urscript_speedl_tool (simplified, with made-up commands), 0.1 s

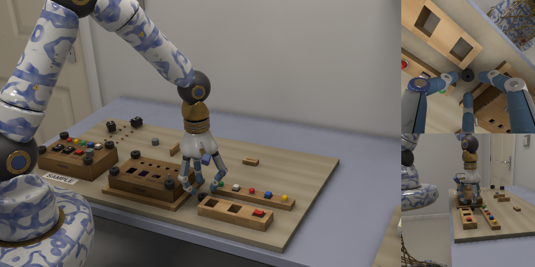R -46 701 1157, 0 100 0, -95 0 32, 38, tips 0 -27 147, 23 13 147, -23 13 147. Base. Camera 766, -3 44 90, 100 7 0

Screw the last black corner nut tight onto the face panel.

speedl(in_tool([0.001, -0.002, 0.071, 0.00, 0.00, 0.00]), a=5)
rq_move(186)
set_thumb([0.000, 0.000, 0.000])
set_index([0.000, 0.000, 0.000])
set_middle([0.000, 0.000, 0.000])
set_base([0.000, 0.000, 0.00])
